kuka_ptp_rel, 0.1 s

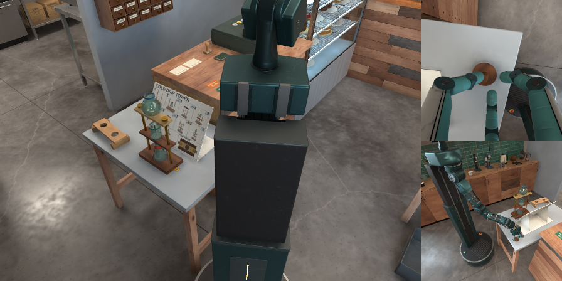R joints -5 23 64 25 -48 140, 580 82 61, 8 2 -100, -82 -57 -8, 31, tips 0 -24 152, 21 12 153, -20 12 152. Torso joints 723. Base. Camera -674 23 1181, 74 12 -66, 14 -99 -3

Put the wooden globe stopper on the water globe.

PTP_REL {A1 -0.02, A2 0.18, A3 -0.40, A4 0.03, A5 0.16, A6 -0.07}
GRIP(31.6)
